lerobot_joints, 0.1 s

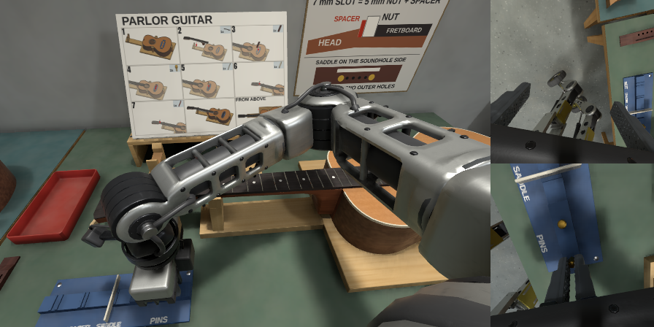R joints 79 21 -95 116 -104 86 31, 319 -23 863, 0 0 -100, 91 -42 0, 8. L joints 148 90 -126 135 -74 105 -92, 269 328 1033, 0 -1 -100, 65 -76 1, 110. Torso joints 399. Base. Head -30 41. Camera 113 -42 1280, 65 -38 -66, -50 -87 0
{"right_j1.pos": 78.6, "right_j2.pos": 20.9, "right_j3.pos": -95.4, "right_j4.pos": 115.9, "right_j5.pos": -103.7, "right_j6.pos": 86.4, "right_j7.pos": 30.6, "right_grip.pos": 8, "left_j1.pos": 148.3, "left_j2.pos": 90.1, "left_j3.pos": -126.2, "left_j4.pos": 135.3, "left_j5.pos": -73.7, "left_j6.pos": 105.1, "left_j7.pos": -92.2, "left_grip.pos": 100, "t1.pos": 399.1, "forward.pos": 0.0, "left.pos": 0.0, "turn_left.pos": 0.0, "pan.pos": -30.0, "tilt.pos": 41.0}

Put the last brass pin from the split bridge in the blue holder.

{"right_j1.pos": 78.5, "right_j2.pos": 20.9, "right_j3.pos": -95.5, "right_j4.pos": 115.8, "right_j5.pos": -103.9, "right_j6.pos": 86.3, "right_j7.pos": 30.6, "right_grip.pos": 0, "left_j1.pos": 148.3, "left_j2.pos": 90.1, "left_j3.pos": -126.2, "left_j4.pos": 135.2, "left_j5.pos": -73.7, "left_j6.pos": 105.1, "left_j7.pos": -92.2, "left_grip.pos": 100, "t1.pos": 398.9, "forward.pos": 0.0, "left.pos": 0.0, "turn_left.pos": 0.0, "pan.pos": -30.0, "tilt.pos": 41.0}
